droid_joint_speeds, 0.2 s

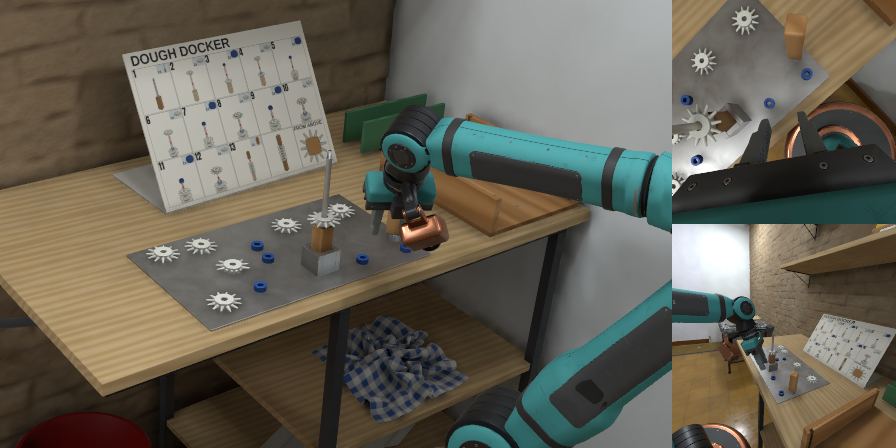R joints -21 -38 134 -19 69 -125, 342 34 918, 35 -20 -92, -50 -87 0, 38. Camera -871 1192 1820, 67 -57 -48, -61 -79 8

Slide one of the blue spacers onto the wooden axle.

[0.69, 0.05, 0.08, 0.18, -0.34, -0.67, 0.66]
